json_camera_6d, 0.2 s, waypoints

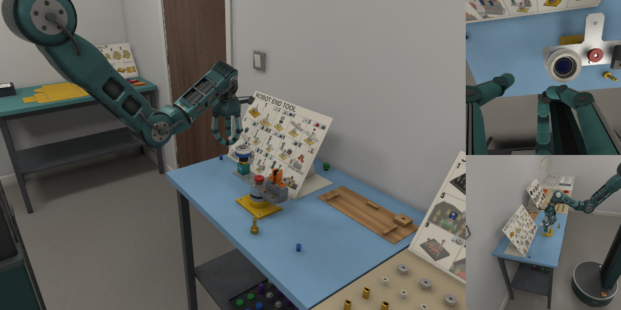R -17 -52 1185, 3 90 44, -3 44 -90, 41, tips 0 -56 152, 12 7 153, -13 8 153. Base. Camera 1529, -2 -90 -44
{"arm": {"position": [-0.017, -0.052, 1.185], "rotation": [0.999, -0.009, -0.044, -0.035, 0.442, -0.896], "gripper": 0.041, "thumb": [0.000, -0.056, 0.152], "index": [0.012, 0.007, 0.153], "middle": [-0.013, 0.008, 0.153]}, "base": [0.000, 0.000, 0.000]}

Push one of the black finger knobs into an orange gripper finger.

{"arm": {"position": [0.016, -0.050, 1.146], "rotation": [0.997, -0.057, 0.060, 0.078, 0.431, -0.899], "gripper": 0.026, "thumb": [0.000, -0.056, 0.152], "index": [0.005, 0.002, 0.149], "middle": [-0.005, 0.003, 0.149]}, "base": [0.000, 0.000, 0.000]}
